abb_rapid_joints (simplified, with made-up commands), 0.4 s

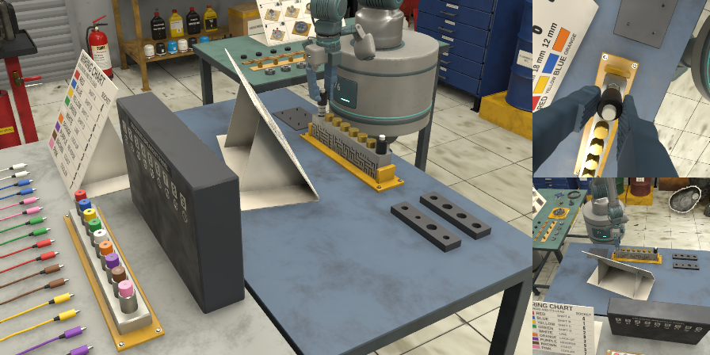R joints -29 23 139 1 20 -62, 335 169 139, -2 0 -100, -100 0 2, 27. Torso joints 305. Base. Camera 1175 1394 726, -40 -77 -50, -88 47 -2
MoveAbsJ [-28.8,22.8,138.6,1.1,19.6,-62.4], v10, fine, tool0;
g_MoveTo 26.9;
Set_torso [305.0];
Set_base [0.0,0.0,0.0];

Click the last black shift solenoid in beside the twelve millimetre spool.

MoveAbsJ [-28.6,27.1,138.7,1.3,15.1,-62.7], v80, fine, tool0;
g_MoveTo 0.0;
Set_base [0.1,-0.2,0.0];
